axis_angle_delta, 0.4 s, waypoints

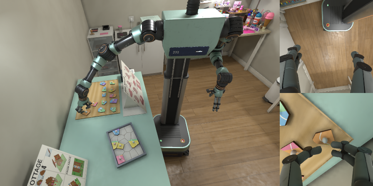R 206 -764 41, -5 -24 -97, 78 -62 11, 21, tips 0 -19 130, 12 18 131, -12 19 131. L 172 242 85, 0 -3 -100, -100 7 0, 126, tips 0 75 145, 12 -74 147, -12 -74 147. Base. Camera 942 -243 930, -72 -6 -69, -4 100 -5

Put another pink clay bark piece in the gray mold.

right position: 0.1 0.2 -2.2; rotation: -0.90 0.41 -0.11 0.9; gripper: 0.9; thumb: 0.0 0.5 0.0; index: 0.0 -0.8 0.0; middle: 0.0 -0.8 0.0
left position: 0.0 -0.1 0.0
base: 0.0 0.1 0.0
